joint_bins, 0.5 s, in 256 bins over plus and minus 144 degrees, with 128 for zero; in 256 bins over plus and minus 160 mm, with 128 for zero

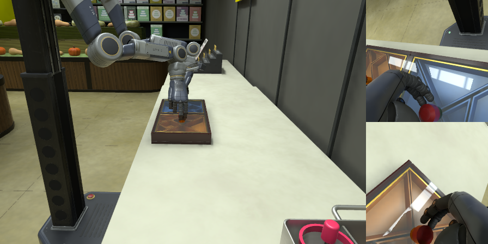R joints 2 31 -50 58 5 -91 123, 473 -87 84, -3 26 -97, 14 -96 -26, 36, tips 14 22 124, 23 73 126, 6 72 125, -10 41 65, -22 39 58. L joints -11 32 13 49 10 -93 -130, 471 142 83, 16 20 -97, 62 74 26, 36, tips 15 -22 124, 24 -72 125, 7 -72 125, -10 -40 66, -22 -39 59. Torso joints 794. Base. Camera 502 -1108 445, -2 93 -36, 100 3 1

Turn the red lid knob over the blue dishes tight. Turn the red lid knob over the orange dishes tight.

147 124 112 139 129 147 75 94 128 128 128 128 128 128 128 128 128 128 128 128 129 128 129 121 119 138 142 130 143 176 95 128 128 128 128 128 128 128 128 128 128 128 128 128 128 128 128 128 128 128
